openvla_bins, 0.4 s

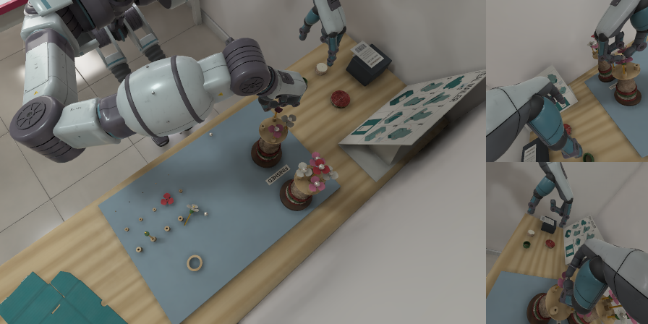R 101 -155 772, -4 35 93, 95 -27 14, 0, tips 24 42 133, 27 69 135, 9 55 83. L 223 -342 834, -4 34 94, -62 -75 25, 68, tips 22 2 154, 21 -118 155, 9 -54 92. Base. Camera 949, 4 -34 -94

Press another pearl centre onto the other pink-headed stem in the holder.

129 131 135 128 132 140 0 128 128 128 128 128 128 128 128 128 128 128 128 128 128 128 146 128 128 128 128 128 128 128 128 128 128 128 128
